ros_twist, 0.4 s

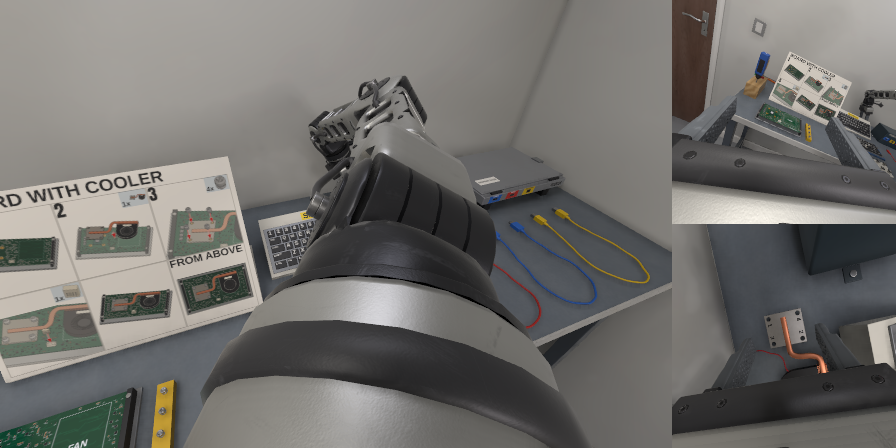R 146 -781 54, -37 -23 -90, -53 85 0, 73. L 291 266 269, 61 -79 -7, -77 -61 18, 110. Base. Head -78 40. Camera 58 -83 511, 16 -75 -64, -98 -21 0

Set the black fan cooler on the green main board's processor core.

right_twist: {linear: {x: -0.010, y: -0.003, z: -0.079}, angular: {x: 0.00, y: 0.00, z: 0.00}}
right_gripper: {position: 0.073}
left_twist: {linear: {x: 0.000, y: 0.000, z: 0.000}, angular: {x: 0.00, y: 0.00, z: 0.00}}
left_gripper: {position: 0.110}
cmd_vel: {linear: {x: 0.000, y: 0.000}, angular: {z: 0.000}}
head: {pan: 0.00, tilt: 0.00}
